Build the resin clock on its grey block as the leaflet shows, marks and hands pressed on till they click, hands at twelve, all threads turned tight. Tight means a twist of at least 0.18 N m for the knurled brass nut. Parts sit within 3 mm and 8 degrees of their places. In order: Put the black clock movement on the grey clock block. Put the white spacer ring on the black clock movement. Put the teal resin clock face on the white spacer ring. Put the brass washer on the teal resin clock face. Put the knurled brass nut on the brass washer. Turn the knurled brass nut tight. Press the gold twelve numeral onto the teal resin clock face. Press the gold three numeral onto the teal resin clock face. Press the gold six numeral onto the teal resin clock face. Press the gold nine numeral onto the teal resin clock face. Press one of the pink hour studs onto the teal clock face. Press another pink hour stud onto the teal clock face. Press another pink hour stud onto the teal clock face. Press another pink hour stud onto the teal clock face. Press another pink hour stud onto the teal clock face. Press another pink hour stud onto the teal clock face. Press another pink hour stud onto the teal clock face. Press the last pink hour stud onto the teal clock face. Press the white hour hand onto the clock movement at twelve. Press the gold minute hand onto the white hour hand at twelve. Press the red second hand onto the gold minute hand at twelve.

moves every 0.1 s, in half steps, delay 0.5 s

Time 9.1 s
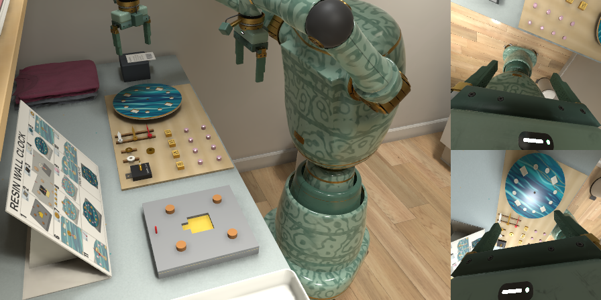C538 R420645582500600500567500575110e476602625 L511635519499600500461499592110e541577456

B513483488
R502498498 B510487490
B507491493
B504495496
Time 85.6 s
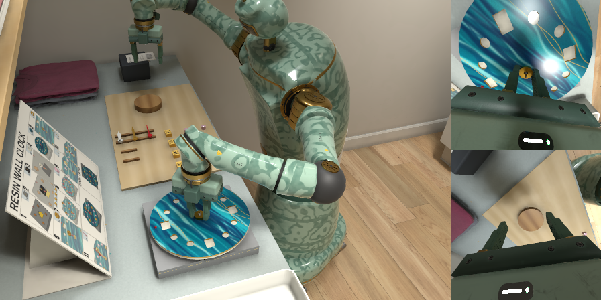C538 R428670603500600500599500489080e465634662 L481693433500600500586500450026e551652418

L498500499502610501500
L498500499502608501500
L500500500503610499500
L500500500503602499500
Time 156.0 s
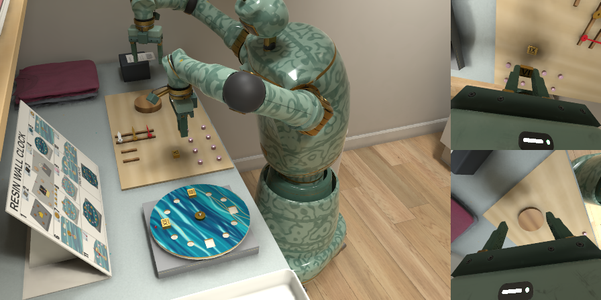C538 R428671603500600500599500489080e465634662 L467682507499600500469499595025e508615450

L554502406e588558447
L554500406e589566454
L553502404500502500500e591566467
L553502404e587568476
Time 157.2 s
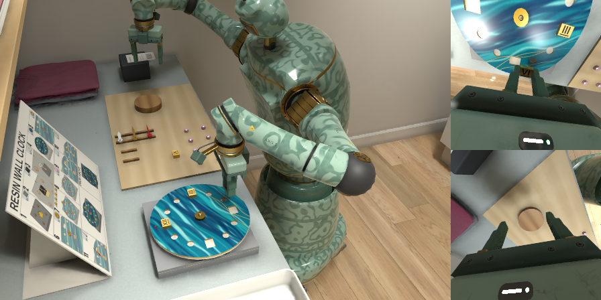C538 R428670603500600500599500489080e465634662 L501684444499600501469499595025e565647419

L502500501
L501502498
L498508496
L496512495
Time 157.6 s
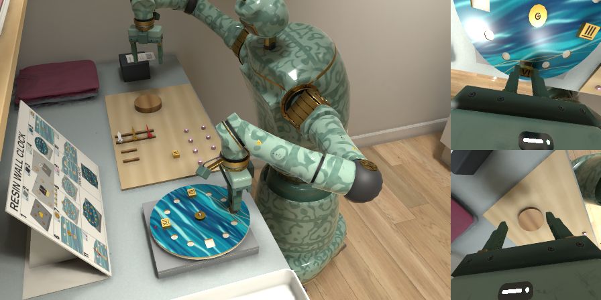C538 R428670603500600500599500489080e465634662 L503690441499600500469500595025e570652419

L498510496
L500508500500500500500
L500508500
L500508500
L502510501
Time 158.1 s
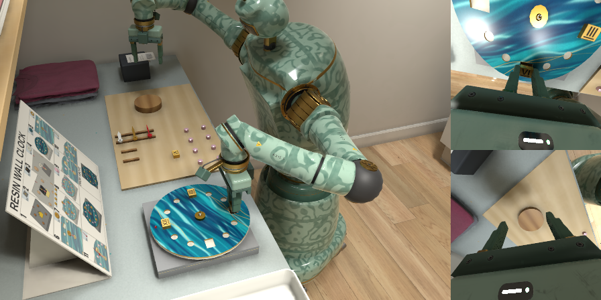C538 R428670603500600500599500489080e465634662 L502691440500600500469500595025e570652419

L502514501
L502516501
L502518501
hold
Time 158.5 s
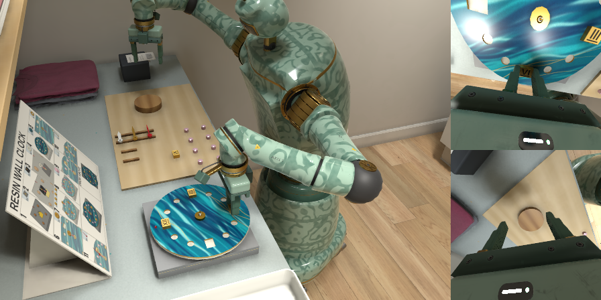C538 R428670603500600500599500489080e465634662 L502693440500600500469500595025e570652419

hold
L503510499
L503502499
L500500500
L500500500502500501513
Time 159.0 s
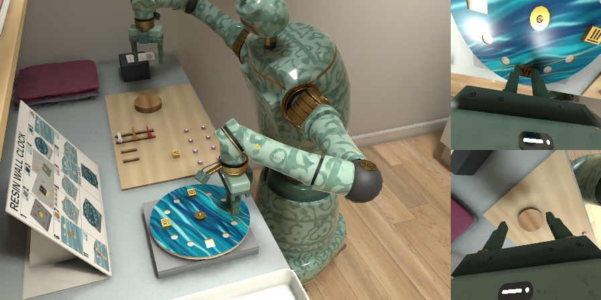C538 R428670604500600500599500489080e465634662 L502693440499600499469501595025e570652419

hold
hold
hold
L502494501
L501472503
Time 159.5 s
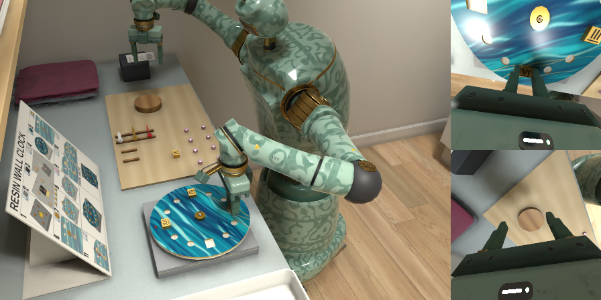C538 R428671603500600500599500489080e465634662 L502693440500600499469500595025e570653419

L494450510500500500506
L479448536
L461460563
L452478579
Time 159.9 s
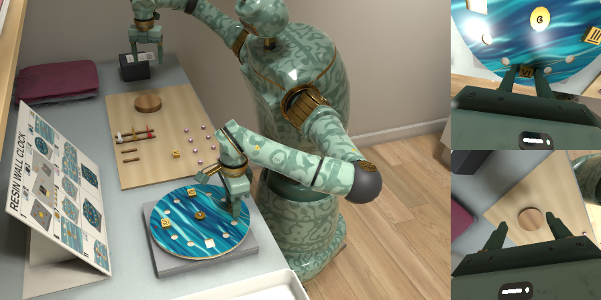C538 R428670603500600500599500489080e465634662 L502693440499600500469500595038e570653419

L449492584498498499500
L448498586
L450500587
L448500586
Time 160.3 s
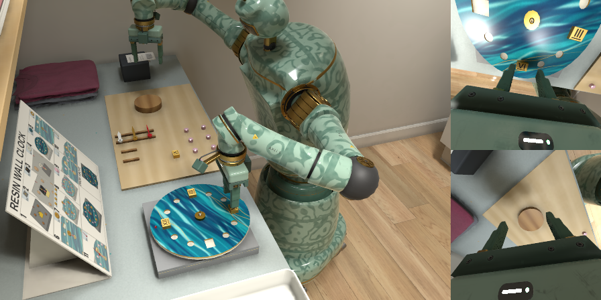C538 R428670603499600500599501489080e465634662 L499684445499600500469500595044e562645419

L448500586
L447500587
L447500587
L448500586
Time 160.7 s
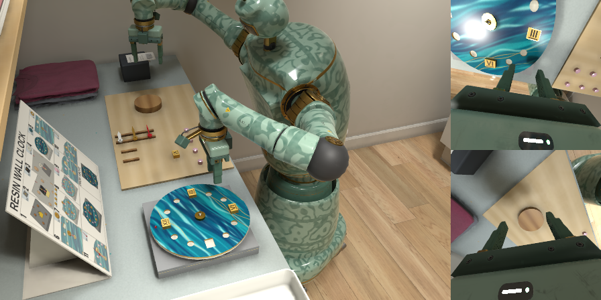C538 R428671603500600500599500489080e465634662 L487682464500600499469501595044e543634422

L447500587
L446504586
L449512581
L458538568
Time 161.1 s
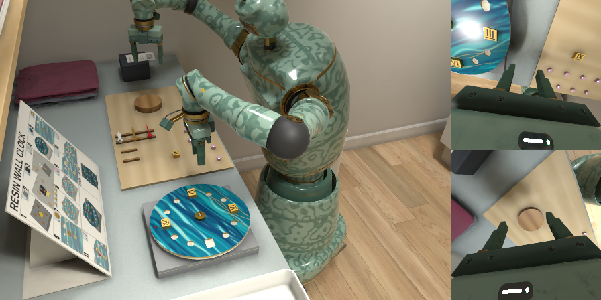C538 R428670603500600500599500489080e465634662 L476682483501600499469501595044e523627432

L472564549
L486568524
L496554507
L500528500499500502500
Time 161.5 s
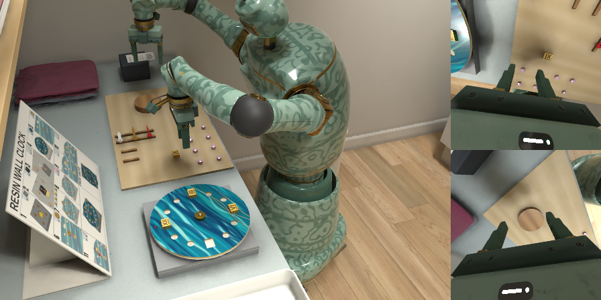C538 R428670603500600500599500489080e465634662 L466683500501600500469501595044e510624442

L501508498
hold
hold
L500510500
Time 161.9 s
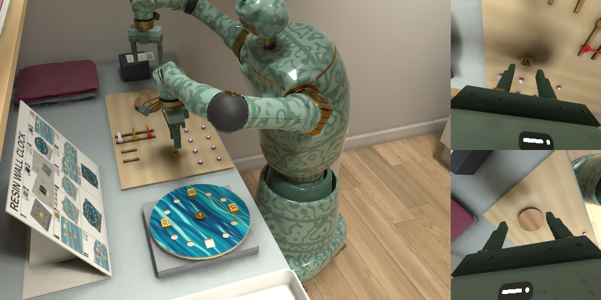C538 R428671603500600500599500489080e465634662 L460694511501600500469500595044e499629451

L498522499
L498524499
L498520499
hold
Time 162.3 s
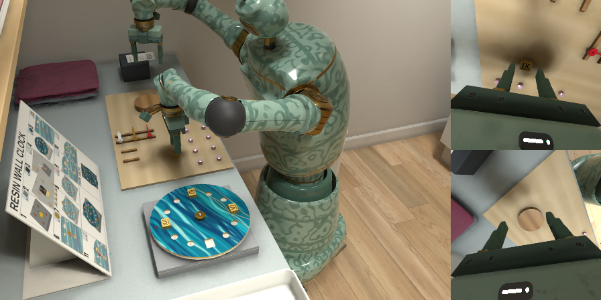C538 R428670603500600500599500489080e465634662 L459698511500600500469500595044e498631450

L501502498
hold
hold
L502500501502500501460
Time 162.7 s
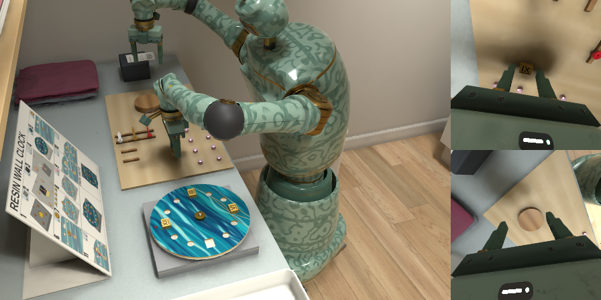C538 R428671603500600500599500489080e465634662 L459701511500600500469500595044e497634450

L502498501502500501460
L500498500500500500460
L500498500500500500490
L502494501500500500490
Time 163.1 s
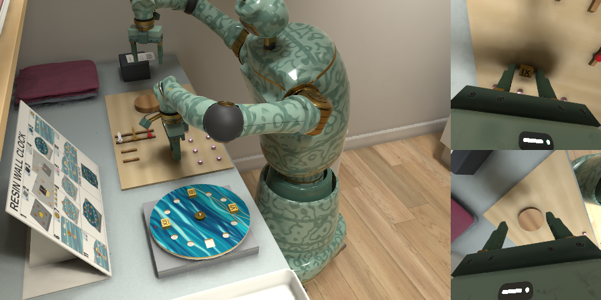C538 R428670603500600500599500489080e465634662 L459703510500600500469500595044e497635450

L502468501500500500490
L501438498
L505416484
L513412466
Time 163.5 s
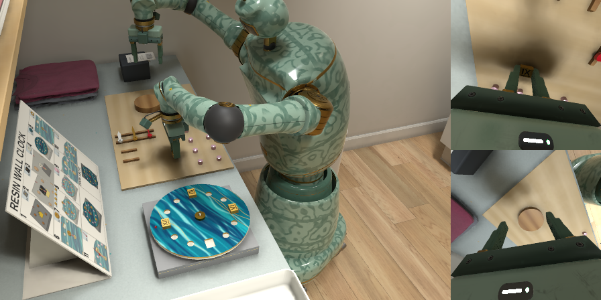C538 R428671603500600500599500489080e465634662 L459703511500600500469500595025e497635450

L522438437
L528470410
L534490397e569518431
L535498395e570530434
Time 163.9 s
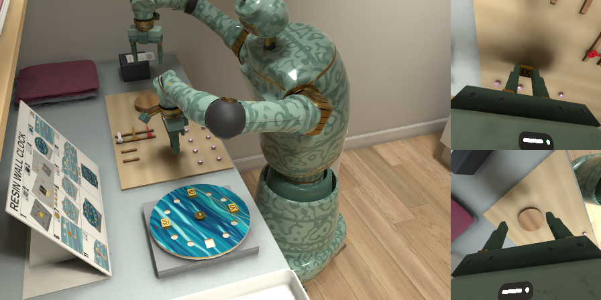C538 R428671603500600500599500489080e465634662 L459694510500600501469499595025e501628449

L536500394e576528440
L536500394
L536502394
L535502395
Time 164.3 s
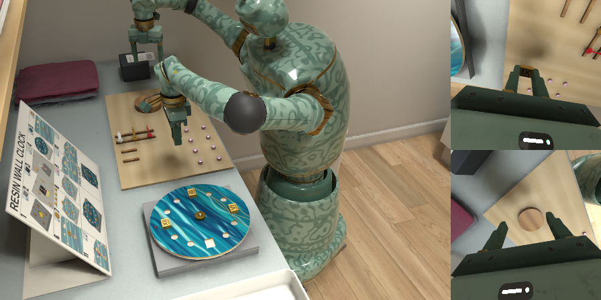C538 R428671603500600500599500489080e465634662 L463683497499600501469499595025e510625441

L535502395501500498500
L536500394
L536500394
L536502394
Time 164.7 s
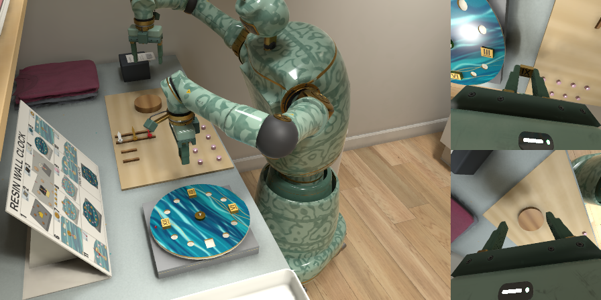C538 R428670603500600500599500489080e465633662 L471682471499600501469499595025e531632426

L536502394
L534502393
L533508394
L532518403
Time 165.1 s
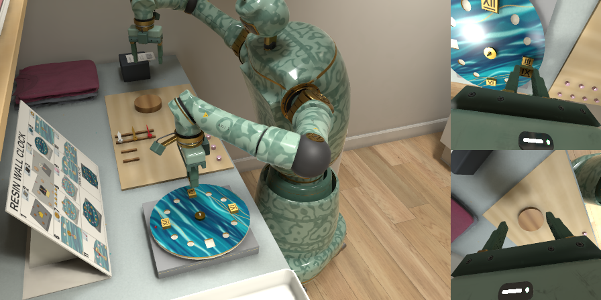C538 R428671603500600500599500489080e465633662 L477682451500600502469498595025e543638421

L524532433
L513542466
L505530487
hold
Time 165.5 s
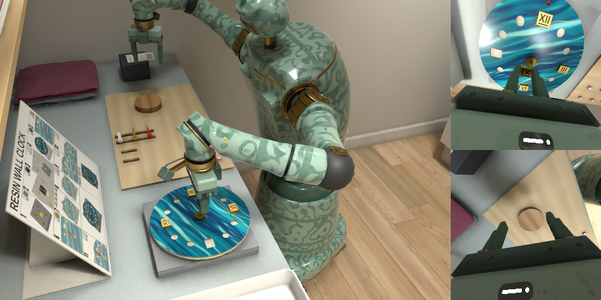C538 R428670603500600500599500489080e465633662 L484682428500600501469499595025e555644419

hold
hold
L499504502500502500500
L496510502
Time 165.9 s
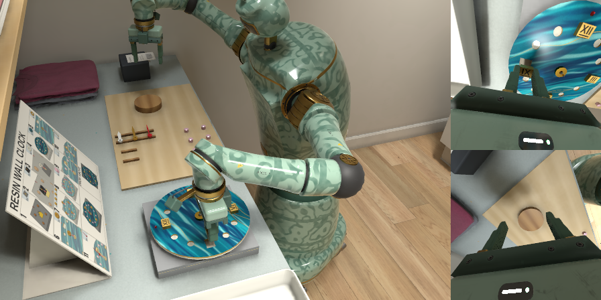C538 R428671603500600500599500489080e465633662 L489689413500600501469500595025e560649418

L496510502
L497508501
L500508500
L500508500
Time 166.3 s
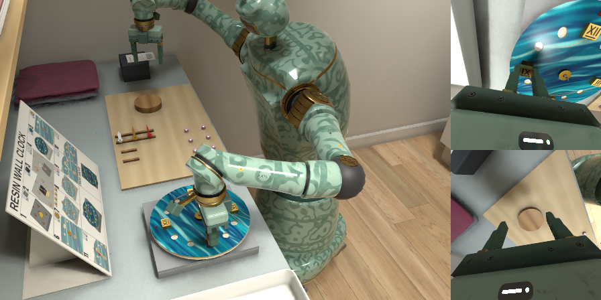C538 R428670603500600500599500489080e465633662 L489690413500600500469500595025e560649418

L502508501
L502508501
L502512501
L502516501
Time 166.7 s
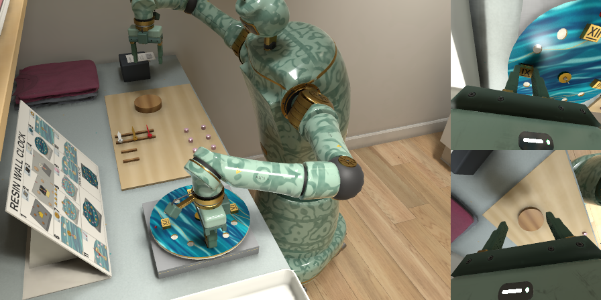C538 R428671603500600500599500489080e465633662 L488692413500600500469500595025e560649418

hold
hold
L502508501
L502502501
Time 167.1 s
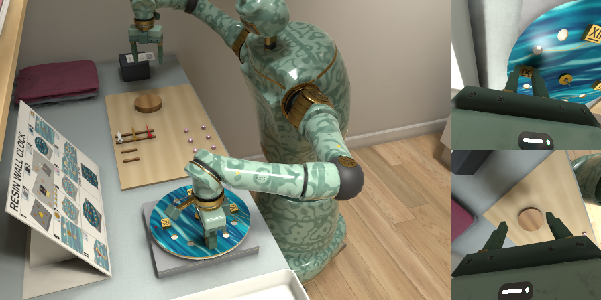C538 R428670604500600500599500489080e465633662 L488693413500600500469500595025e560649418

L502500501
L502500501502500501513
hold
hold
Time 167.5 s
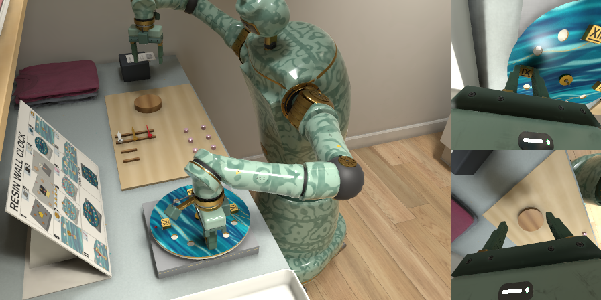C538 R428671604500600500599500489080e465633662 L488693413500600499469501595025e560649418

hold
L502494501
L500470504
L497448512500500500494
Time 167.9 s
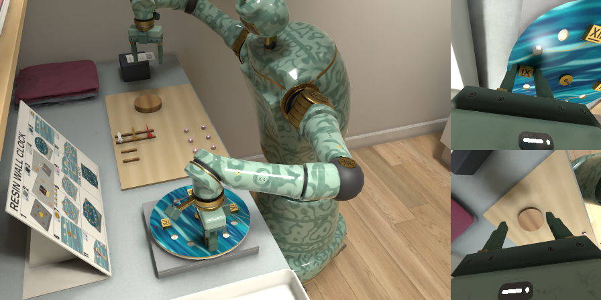C538 R428670603500600500599500489080e465633662 L488694413500600500469500595038e560650418

L493448544
L486460577
L482478596
L482494603
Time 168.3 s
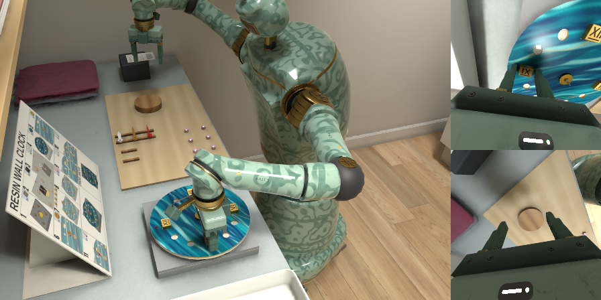C538 R428670603500600500599500489080e465633662 L488691413500600500469500595038e560649418

L482498603e466474508
L481498605e457468510
L483500606
L482500603
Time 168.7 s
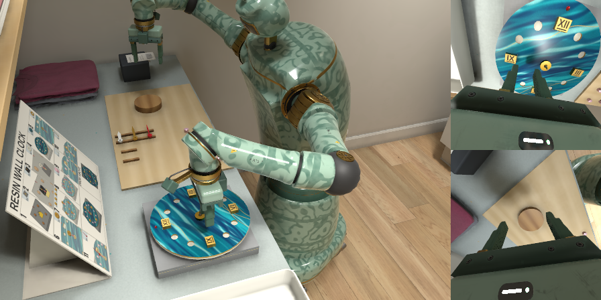C538 R428670603500600500599500489080e465633662 L486682425500600500469500595032e557646418

L481498605
L481498605
L482500603500500500500
L482500603
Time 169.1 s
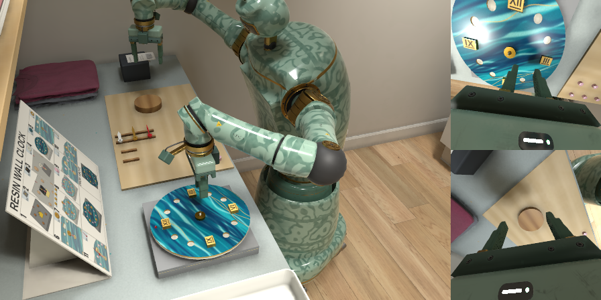C538 R428671603500600500599500489080e465633662 L482682447500600500469500595032e549640420

L481500605
L481500605
L481500605
L481498605
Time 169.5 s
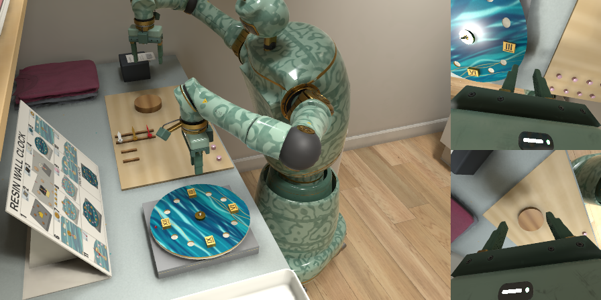C538 R428670603500600500599500489080e465633662 L477682473500600499469501595032e532632426

L481500605501500503500
L480500606
L480500604
L480500604
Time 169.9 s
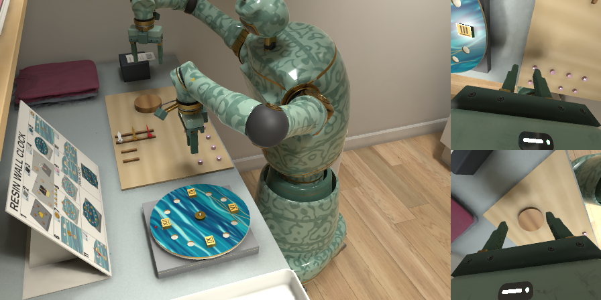C538 R428670603500600500599500489080e465633662 L473682496500600499470501595032e516625437

L481502605
L482508600
L484536583
L489564563
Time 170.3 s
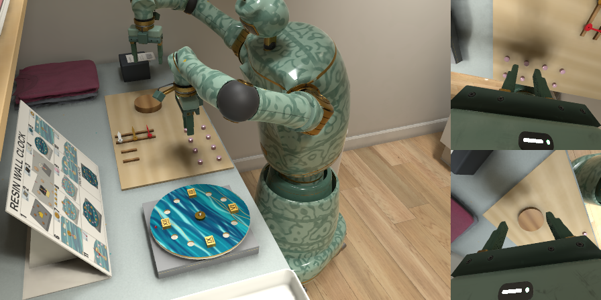C538 R428670603500600500599500489080e465633662 L469682518500600499470501595032e502619454

L494566534
L499554513
L501532503
hold
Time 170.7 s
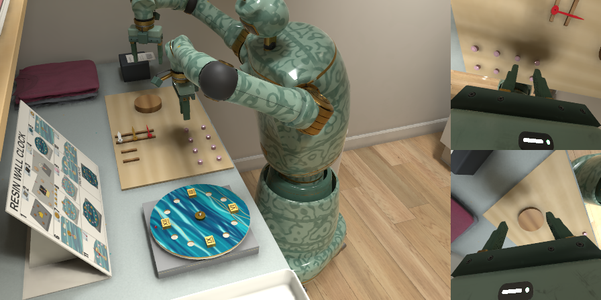C538 R428670604500600500599500489080e465633662 L465686539500600499470501595032e492619473

hold
hold
L503510502
L503522502
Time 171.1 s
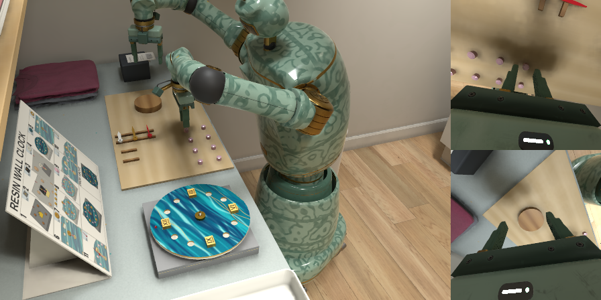C538 R428671603500600500599500489080e465633662 L465697544500600500470500595032e487626477

L503524502
L503520502
hold
L503502499
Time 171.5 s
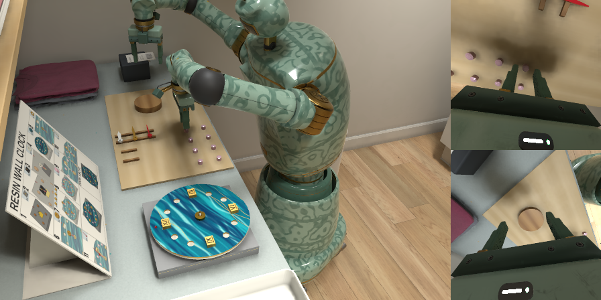C538 R428670603500600500599500489080e465633662 L465698544500600500470500595032e487626476

hold
hold
L500500500500500500484
hold
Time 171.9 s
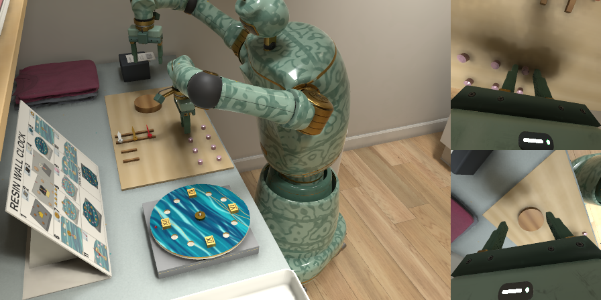C538 R428671603500600500599500489080e465633662 L465703544500600500470500595032e486628477

L502498501
hold
hold
L500500500500500500492
L500500500500500500492
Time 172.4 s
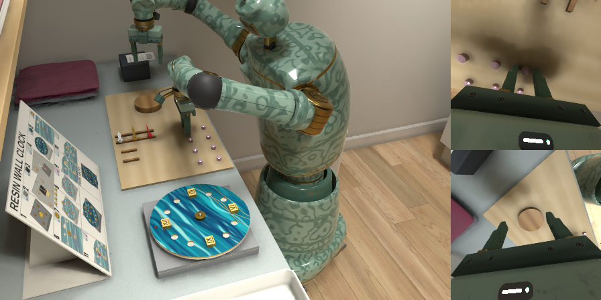C538 R428671603500600500599500489080e465633662 L465703544500600501470500595018e486629477

L503494499499500502493
L503470499499500502493
L501442498500500500493
L500422488e522462485
